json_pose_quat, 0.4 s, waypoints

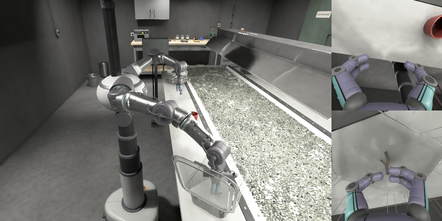R 376 -468 926, 3 -2 -100, -19 -98 2, 7, tips 0 -11 84, 8 8 84, -8 8 85. L 332 204 1035, 0 0 -100, 9 -100 0, 55, tips 0 34 87, 8 -33 88, -8 -32 88. Camera 172 -917 1492, 6 88 -46, 100 -6 1
{"right": {"position": [0.376, -0.468, 0.926], "rotation": [0.010, 0.995, -0.096, 0.015], "gripper": 0.007, "thumb": [0.000, -0.011, 0.084], "index": [0.008, 0.008, 0.084], "middle": [-0.008, 0.008, 0.085]}, "left": {"position": [0.332, 0.204, 1.035], "rotation": [0.000, -0.999, -0.046, 0.001], "gripper": 0.055, "thumb": [0.000, 0.034, 0.087], "index": [0.008, -0.033, 0.088], "middle": [-0.008, -0.032, 0.088]}}

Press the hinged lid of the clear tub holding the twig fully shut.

{"right": {"position": [0.376, -0.468, 1.003], "rotation": [0.013, 0.995, -0.098, 0.022], "gripper": 0.020, "thumb": [0.000, -0.016, 0.084], "index": [0.008, 0.014, 0.084], "middle": [-0.008, 0.014, 0.084]}, "left": {"position": [0.332, 0.205, 1.035], "thumb": [0.000, 0.034, 0.088]}}
